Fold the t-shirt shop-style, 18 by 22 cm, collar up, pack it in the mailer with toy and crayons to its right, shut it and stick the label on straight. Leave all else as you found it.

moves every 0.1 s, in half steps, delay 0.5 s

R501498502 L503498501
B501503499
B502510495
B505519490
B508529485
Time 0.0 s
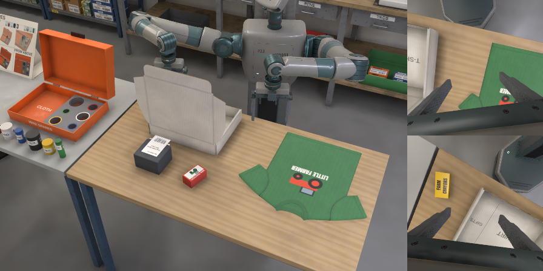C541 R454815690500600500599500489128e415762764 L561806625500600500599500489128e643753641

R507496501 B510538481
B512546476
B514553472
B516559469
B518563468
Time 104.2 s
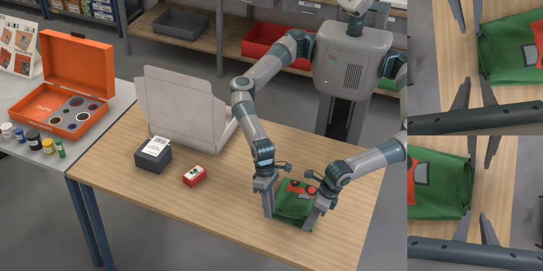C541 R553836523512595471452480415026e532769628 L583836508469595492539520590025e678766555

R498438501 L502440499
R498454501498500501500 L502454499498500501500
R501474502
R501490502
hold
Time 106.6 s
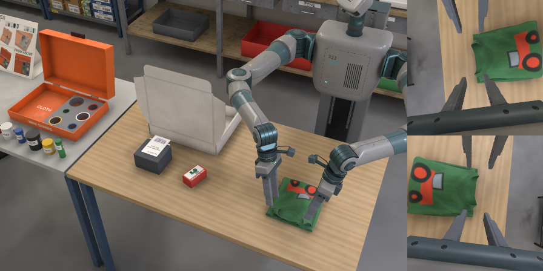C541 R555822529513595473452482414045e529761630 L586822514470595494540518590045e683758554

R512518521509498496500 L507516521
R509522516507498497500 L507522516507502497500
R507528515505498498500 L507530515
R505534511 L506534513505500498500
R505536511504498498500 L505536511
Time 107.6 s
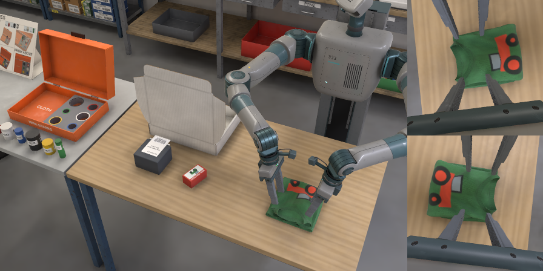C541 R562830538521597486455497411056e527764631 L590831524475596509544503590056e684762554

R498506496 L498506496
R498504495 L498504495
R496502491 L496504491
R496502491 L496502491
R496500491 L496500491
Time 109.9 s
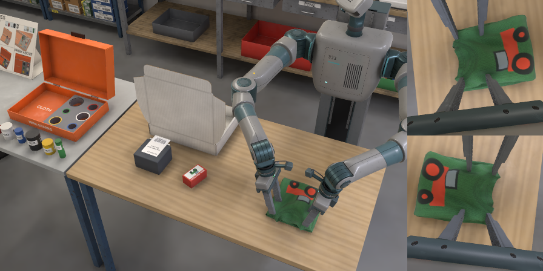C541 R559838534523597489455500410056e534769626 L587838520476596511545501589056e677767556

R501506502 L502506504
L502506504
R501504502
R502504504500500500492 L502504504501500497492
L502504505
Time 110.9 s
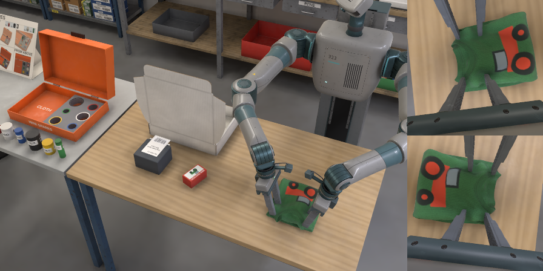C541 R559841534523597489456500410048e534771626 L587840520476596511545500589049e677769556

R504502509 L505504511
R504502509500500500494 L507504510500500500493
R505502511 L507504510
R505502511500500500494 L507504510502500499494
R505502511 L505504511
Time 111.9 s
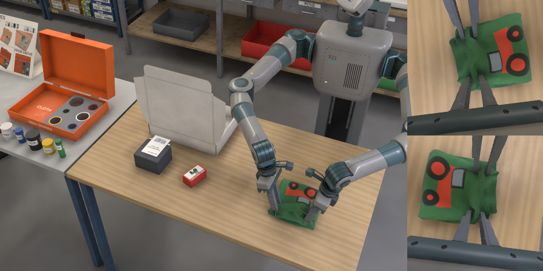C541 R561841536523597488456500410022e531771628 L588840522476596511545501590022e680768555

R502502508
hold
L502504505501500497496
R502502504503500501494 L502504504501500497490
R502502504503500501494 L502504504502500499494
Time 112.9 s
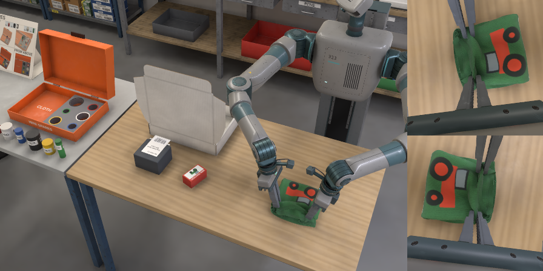C541 R562840538523597488456499410008e529771630 L589840524476597511544501590008e682768554

R500494504 L502496505
R501486506499502503500 L502488505500500500500
R502478505 L503480507498500501500
R503474507496502502500 L505474506496500502500
R503470507496500502500 L505470506496498502500
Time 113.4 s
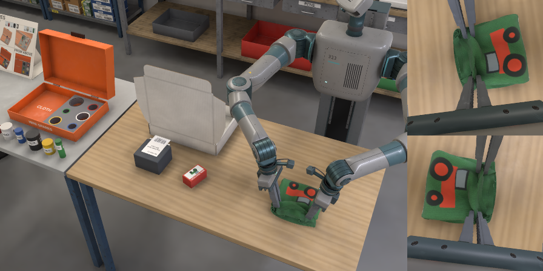C541 R562840538523597488456499410008e529771630 L589840524476597511544501590008e682768554

R503470507496500502500 L503470507496498502500
R502470505496500502500 L502472508
R502470505 L502472505496500502500
R502470505496502502500 L502472505
R503472507 L504472505496498502500
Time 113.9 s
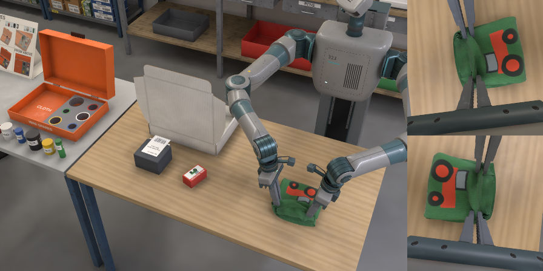C541 R562838539522597487455498411008e528769631 L590838525476597510544502590008e684767554

L504480505
L502488504
R501494502
hold
hold
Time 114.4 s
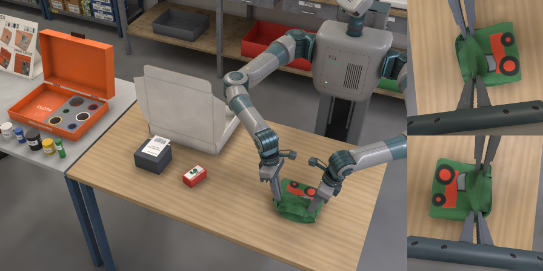C541 R562833540521597485455496411008e526766633 L590833526475596508544504590008e686763554

hold
hold
R502496504 L502496504
R503488507498500501500 L505488506498500501500
R506478513496500502500 L508476512496500502500
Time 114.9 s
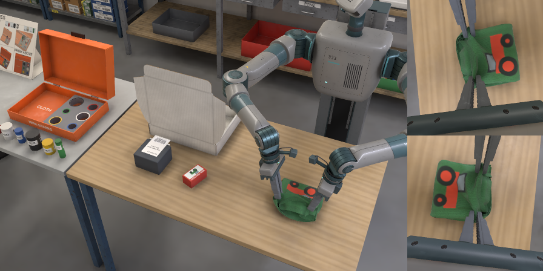C541 R562830540521597484454495411008e525765633 L590831526474596507543505590008e687762553

R508470518 L510468517
R509466520495502502500 L509464520496498502500
R509464520 L509466520496498502500
R509466520496502502500 L509466520495498502500
R509464520496502502500 L509466520
R509464520496500502500 L511464519496498502500
R511464519495500502500 L511464519496498502500
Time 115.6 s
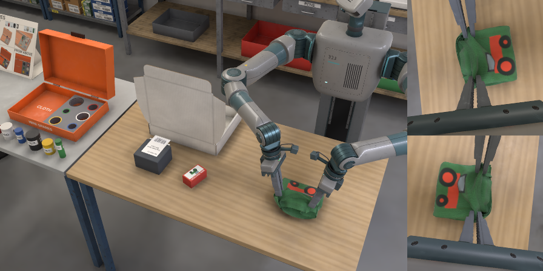C541 R563827542520596482454493411008e524763635 L591827528474596505543507590008e689760553

R511464519 L511464519496498502500
R509464520496502502500 L509464520495500502500e516478501
R509466520496502502500 L509466520e514476502
R507476515 L507476515
R504486509
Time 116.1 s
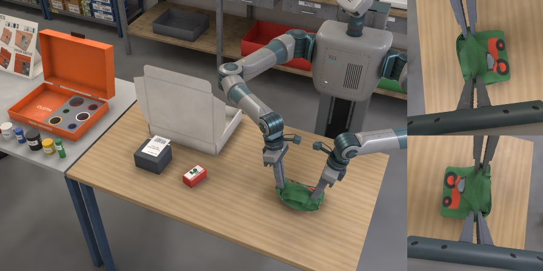C541 R565820545518596479453490412008e521759638 L593821531472596502542510590008e694756553

hold
hold
hold
hold
hold
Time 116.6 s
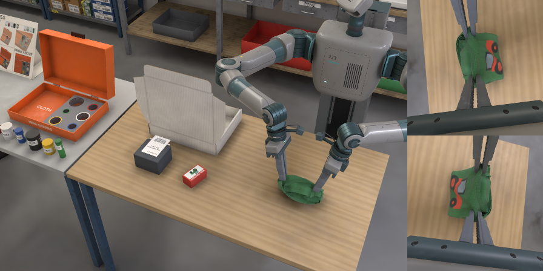C541 R567815548517596477453487413008e518755641 L595815534471596499541513590008e697751553

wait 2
R507478515498500501500 L508478514498498501500
R513460529496500502500 L515460528496498502500
R520444539 L521442541
R523440546496502502500 L523438546496500502500
R523442546e491464519 L523440546
R523444546 L523446546498500501500
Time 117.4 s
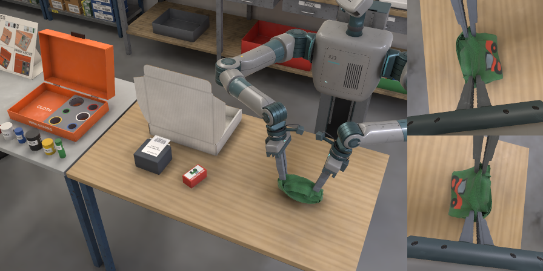C541 R567814549517596477453487413008e518755641 L595814535471596499541513590008e697751553

R522448549498500501500 L524448548498498501500
R525450550498500501500 L525450550498498501500
R525454555 L524452553
R526454556 L524454557
R523456560502500499500 L523456560502502499500
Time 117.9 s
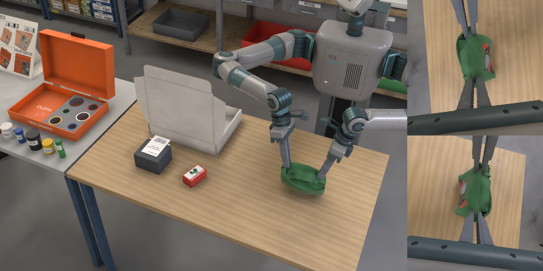C541 R570805555516595474452484414008e516750645 L598805541470595497541516590008e703745554

R525456564 L525456564
R522458567504498498500 L522458567e513470509
R520460568 L520458568504500498500e511466510
R518462569504498498500 L518464569
R516466569 L518466569504500498500
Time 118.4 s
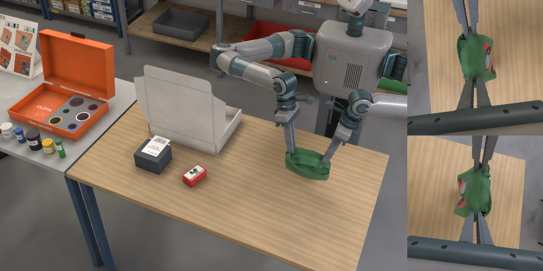C541 R575794566515595473452483414008e513743650 L603794552469595495540517590008e708739556

R516472568504500498500 L516472568
R515476566504500498500 L515476566504502498500
R513482562e490486526 L513482562
R510486561504498498500e489484529 L512486560504502498500
R510488559504498498500e491490524 L510490559504502498500
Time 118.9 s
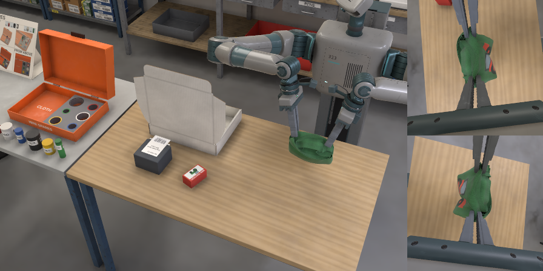C541 R579787578516595474453484413008e511738656 L607787564470595497540516590008e711733558

R510490559505498498500e489492525 L509490558
R507492558e488500523 L507492558505500498500
R504492557505498498500e487498526 L504492557
R502492556 L502492558504502498500
R502492556505500498500 L502492556504502498500
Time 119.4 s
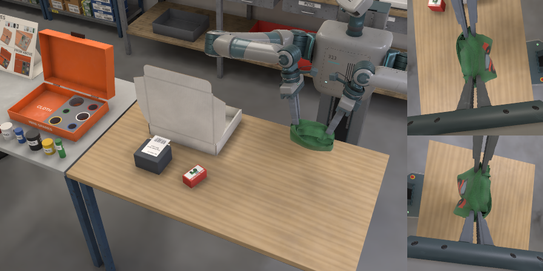C541 R582782592517596476453486413008e508734662 L610783578471596499541513590008e712729559

R501494555 L501494555504502498500
R499496555504498498500 L498496554505500498500
R496496554504498498500 L498496554
R495498551504498498500 L496496550504502498500
R497498537 L497496537
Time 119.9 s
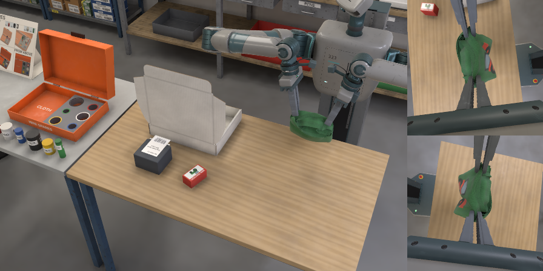C541 R583781603518596479453490412008e506733668 L611781589472596502542511590008e710725560

L498498521502502499500
hold
R503498501503500501500
R503498501
hold
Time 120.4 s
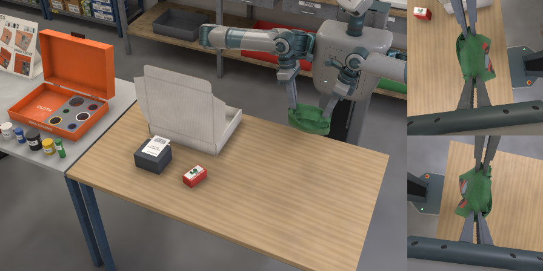C541 R582780613520596481454492412008e503733675 L610781599473596504542508590008e705723561

hold
hold
hold
hold
hold
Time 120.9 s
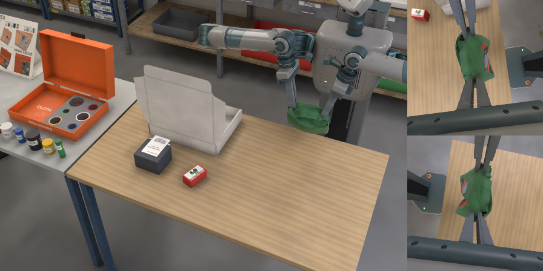C541 R582781615520596482454493411008e502733676 L610781601474596505543507590008e704722561

hold
B500498500
B500491500
B500482500
B499472500
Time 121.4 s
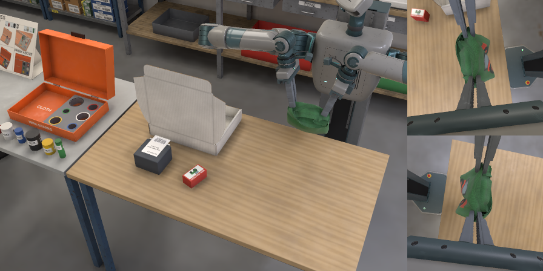C541 R582780615520596482454493411008e502733676 L610781601474596505543507590008e704722561

R494498505499500498500 B499464500
L496498506 B499456501
B499449501
B499442500
B499437500
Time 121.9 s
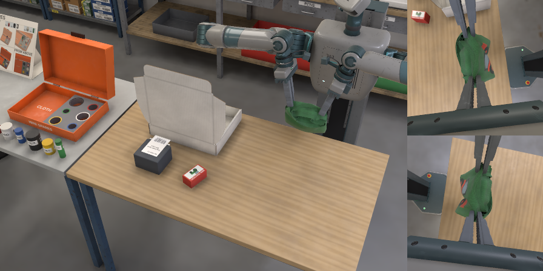C541 R580780616519597483454493411008e499733677 L608781602473596505543507590008e701722563

B499433501
B499431501
B499429500
B498428500
B498428500
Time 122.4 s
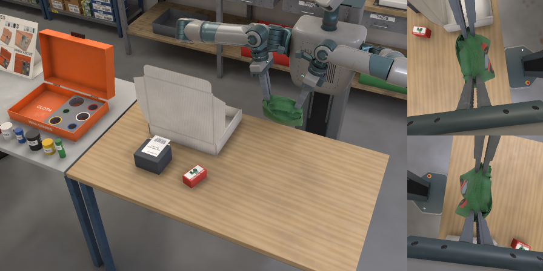C541 R555780629520596483454493411008e478733688 L583781615474596505543507590008e679722574

R502498504 B499430501
B499434501
B499438500
B499444500
B499450500
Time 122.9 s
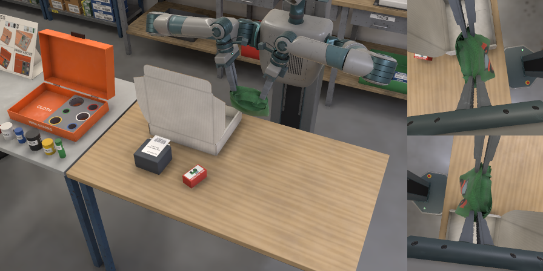C541 R522780646520596483454493411008e445733705 L550781632474596505543507590008e647722591

B499457500
B499465500
B499474500
B500483500
B500492500
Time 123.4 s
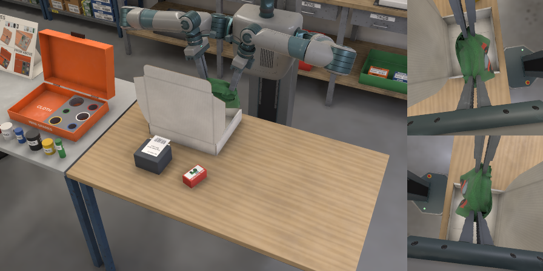C541 R492780661520596482455493411008e415734721 L520781648474596505543507590008e617722607

hold
hold
hold
hold
hold
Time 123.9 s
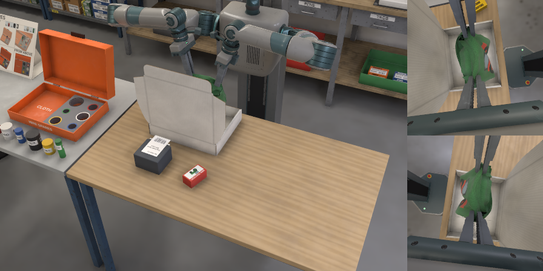C541 R479780668520596482455493411008e400733728 L507781655474596505543507590008e602722615

hold
hold
R506516504 L504516505
R508534507 L506534508
R509550509 L509550509
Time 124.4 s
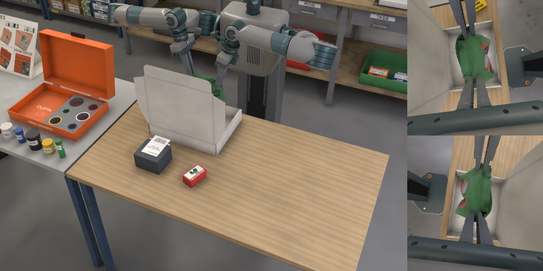C541 R479780668520596482454493411008e399734729 L507781654474596505543507590008e602722615

R509554509 L508554507
R508556507 L508554507
R507554506 L507552506
R505554506 L507552506
R506552504 L504552505
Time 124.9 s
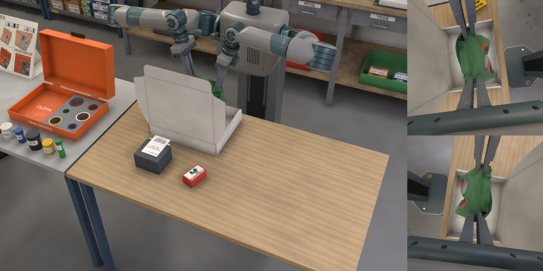C541 R480784669520596483454493411008e399735728 L508784655474596505543507590008e601723615

R506552504e496526495 L504552505e498528490
R503550503 L503550503e498528490
R503550503 L503548501e498528490
R503548501 L503550501e497534488
R502548499 L502548499e498530490
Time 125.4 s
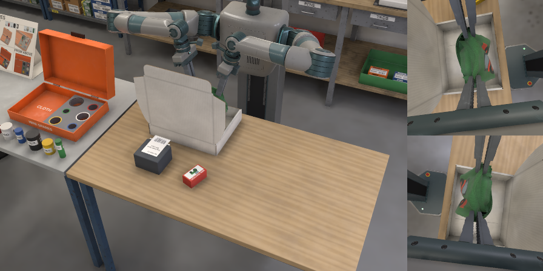C541 R481795670520596483455493411008e397741727 L509795656474596505543507590008e601729612

R500548496500502500500 L501548497
R498546492 L498548492
R498548490 L497546488
R495546485 L495546485
R492544482 L494546481
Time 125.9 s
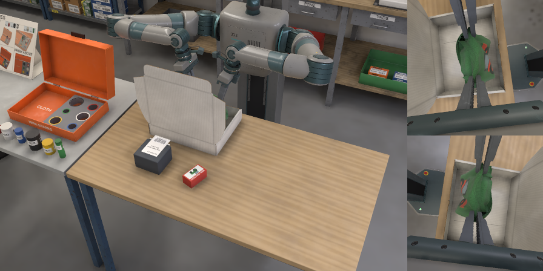C541 R481805670520596483455493411008e397746727 L509805656474596505543507590008e600735610

R492542482 L494544481
R492540482 L494542481
R493538484 L493538484
R493540485 L493536484
R491542484 L490538483
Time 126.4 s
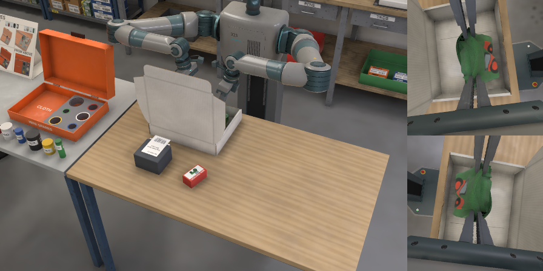C541 R481816668520596483454494412008e396752725 L508815654474596505543507590008e599741609

R487544482e503522492 L486538480
R485544482 L485538481
R484542483 L483534481e497522497
R483542486 L484534483e501516497
R492500502499500498500 L493496503e503496501
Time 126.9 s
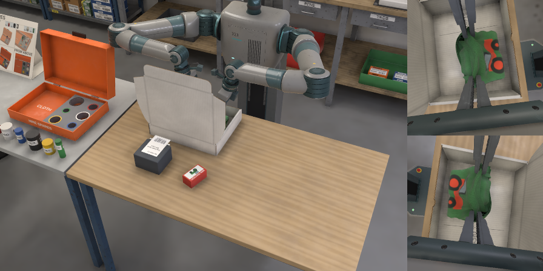C541 R479823664519596482454493412008e396758724 L507824650473596505543507590008e598748607

R492502502
hold
hold
hold
R492502502
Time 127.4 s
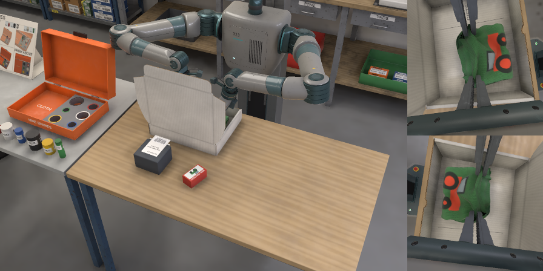C541 R479827661519596482454492412008e396761724 L506831647473596505543507590008e597753607

hold
R493502503e504478494
Re504470494
hold
R495502502
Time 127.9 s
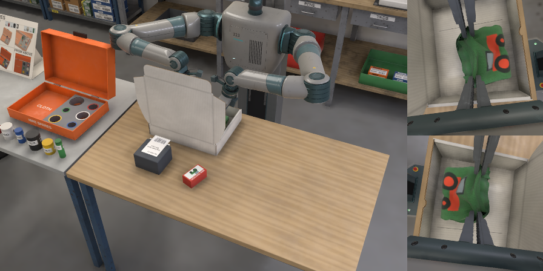C541 R479827661519596481454492411008e396761724 L507829647473596505543507590008e597752607

R495502502500500500500
hold
hold
R495504502
Re503480497
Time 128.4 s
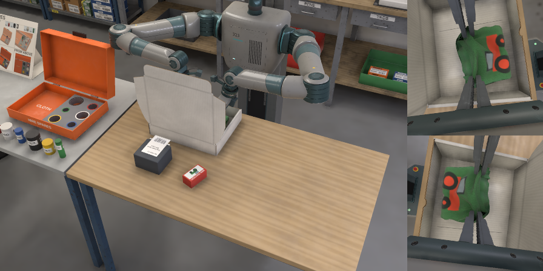C541 R478827661520596481454492411008e396760724 L506829648473596505543507590008e597752607

Re504458498
Re508436498
Re509426500
Re514422498
Re518422496
Re520426495
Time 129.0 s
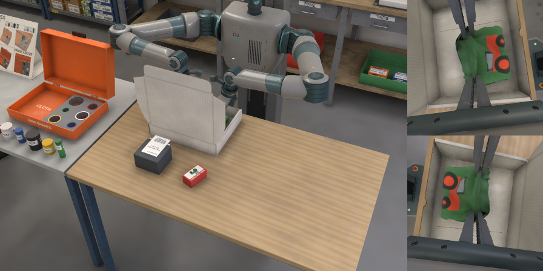C541 R478827661519596481455492411008e396759724 L506829648473596505543507590008e598752607

Re521424497
Re526424495
Re523440494
hold
hold
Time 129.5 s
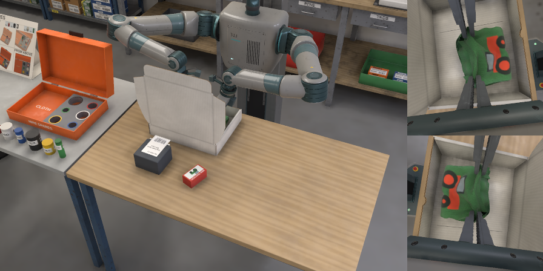C541 R477827661520596481454492411008e398745724 L505828648474596505543507590008e598752607

hold
hold
R499506498 L499504498
R498512495 L498510495
R496518491 L496516491
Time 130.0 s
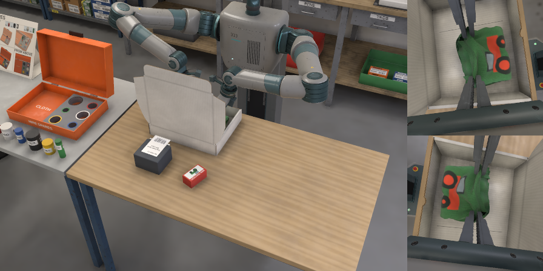C541 R478827661520596481454492411008e402732723 L505828648474596505543507590008e598752607

R496520491 L495518489
R496520491 L495518489
R496520491502500499500 L495518489
R496520491 L495518489
R495520489 L495518489
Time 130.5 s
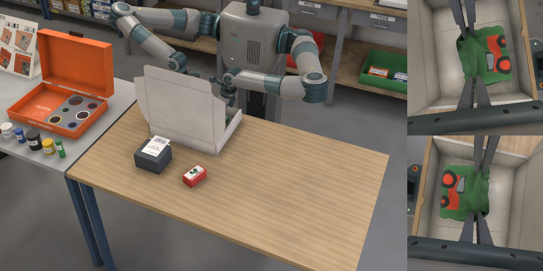C541 R477828661520596481454492411008e402732723 L505830647474596505543507590008e598752607

R495522489 L495518489
R494522492 L495518489
R494522492e503514488 L495518489
R494518492e502510490 L495516489
R497514493 L497512493
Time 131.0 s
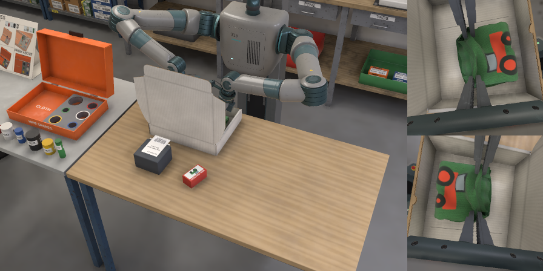C541 R476832658520596482454493411008e402735721 L504833645474596505543507590008e598755606

hold
hold
hold
hold
L503500501
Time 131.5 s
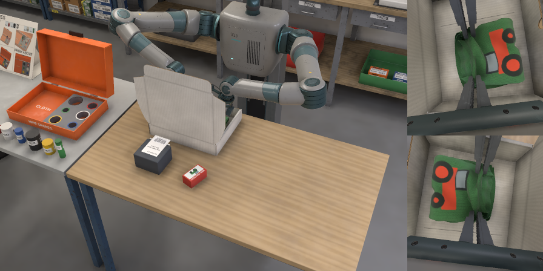C541 R475837656520596482454493411008e402738719 L502837642474596505543507590008e597758606

hold
R502500499
hold
hold
R502500499
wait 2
R503502501502500499500 L501504502502500499500
R503506501504500498500 L501506502504502498500
R503508503505500498500 L501510502505502498500
R501510502505498498506 L501510502505502498506
R500508500 L502508499
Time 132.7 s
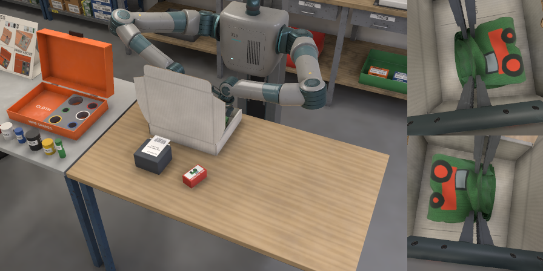C541 R475838655520596482454493411008e402738718 L502838642474596505543507590008e597759606

R498504496502500499506 L501504497502500499508
R498502496 L498502495
R499500494500500500506 L498502495500500500506
R498500492 L497502493
R498500492500500500507 L497502493499500498506
